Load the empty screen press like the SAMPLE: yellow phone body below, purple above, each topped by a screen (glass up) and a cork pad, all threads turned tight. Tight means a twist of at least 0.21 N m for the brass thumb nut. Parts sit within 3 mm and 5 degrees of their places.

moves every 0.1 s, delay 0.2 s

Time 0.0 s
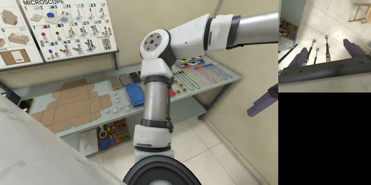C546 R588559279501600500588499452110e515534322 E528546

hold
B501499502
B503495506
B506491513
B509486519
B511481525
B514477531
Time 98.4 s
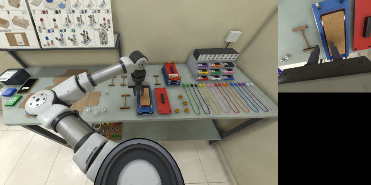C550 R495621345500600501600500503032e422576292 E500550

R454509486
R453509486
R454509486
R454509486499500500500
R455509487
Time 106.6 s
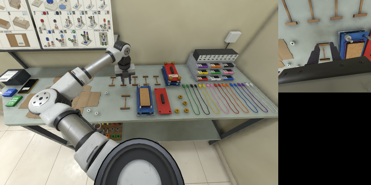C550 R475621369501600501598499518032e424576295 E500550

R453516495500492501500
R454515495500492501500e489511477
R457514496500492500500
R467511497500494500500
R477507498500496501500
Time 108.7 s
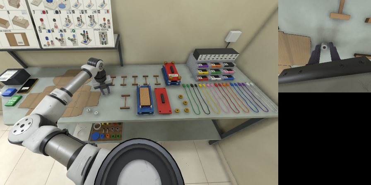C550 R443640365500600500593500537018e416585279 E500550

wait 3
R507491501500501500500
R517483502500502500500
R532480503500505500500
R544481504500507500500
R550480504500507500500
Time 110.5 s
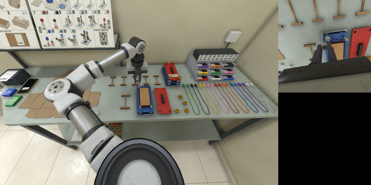C550 R503614371501600501600499508017e438571312 E500550

R518509502500503500500
R507507501
R502503500
hold
hold
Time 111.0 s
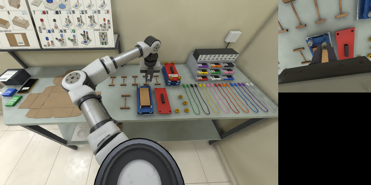C550 R516616372500600501600500502017e444572318 E500550

R500501500
R500502500
R500504500
R500505500
R500506500
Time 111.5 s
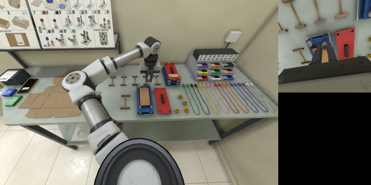C550 R516617372500600501600500502017e444572318 E500550

R500505500
R500503500
hold
hold
R500508499
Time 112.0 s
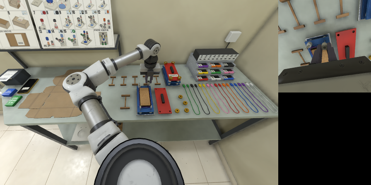C550 R516619372500600501600500502017e444573318 E500550

R500515499
R500518500
R500518500
R500514500
R500508500
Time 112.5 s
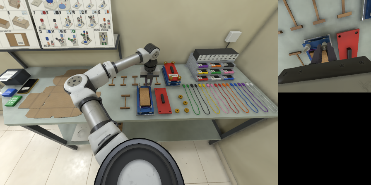C550 R516626371500600501600500502017e444577317 E500550

R500503500
R500501500500500500510
R500500500500500500508
hold
hold
hold
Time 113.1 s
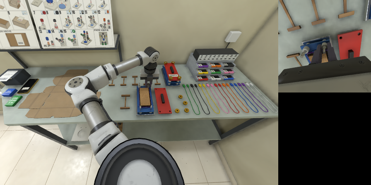C550 R516629371500600501600500502017e444578317 E500550

hold
R500498500
R500489500e500498501
R499478500
R498466499
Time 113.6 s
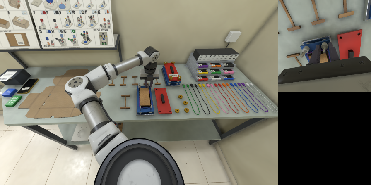C550 R516626371500600501600500502025e444577317 E500550

R494460497500499500507
R478473488500497500500e483475483
R463491479499495500500e469481469
R456500474499495500500
R456502474500495500500
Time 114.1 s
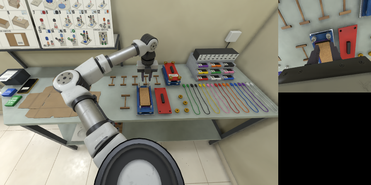C550 R507612367500600501600500507032e437566310 E500550

R456503474500494500500
R456504474499494500500
R457507475499495500500
R457511475499495500500
R458514475499495500500
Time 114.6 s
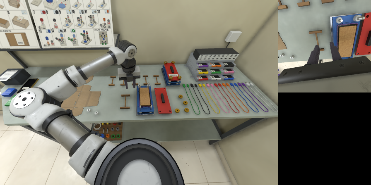C550 R483614353500600501599499517032e420569288 E500550

R458515475499494500500
R458515476500494500500
R458515476500495500500
R458515476500495500500
R459515476499494501500
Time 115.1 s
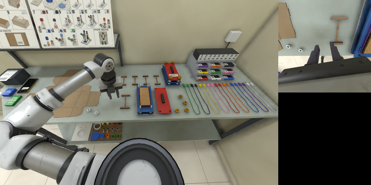C550 R460622339501600501596499527032e411575263 E500550

R460515477499495501500
R463514478500495500500
R470511483500496500500e501509472
R479508488e501506481
R490504494500499500500e501503491
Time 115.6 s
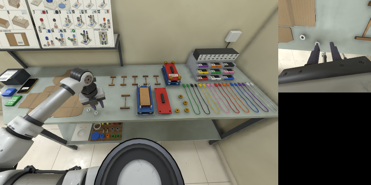C550 R439630328500600500593499536032e410579242 E500550

Re501502498
hold
hold
R500501500
hold
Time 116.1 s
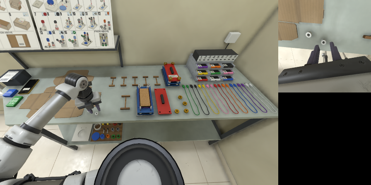C550 R437633326501600500593499536032e410582240 E500550

R499505500
R498515500
R497520500
R498519500
R500513500
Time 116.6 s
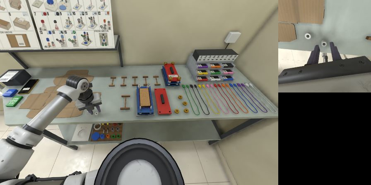C550 R436638326501600500593499536032e410585239 E500550

hold
R500501500
R500500500500500501478
hold
hold
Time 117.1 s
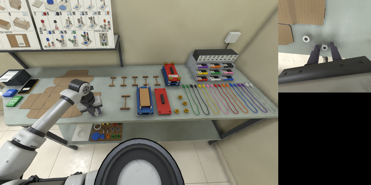C550 R436641326500600500593500536032e411586239 E500550

hold
hold
hold
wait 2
R506492500
R514484500500502500500
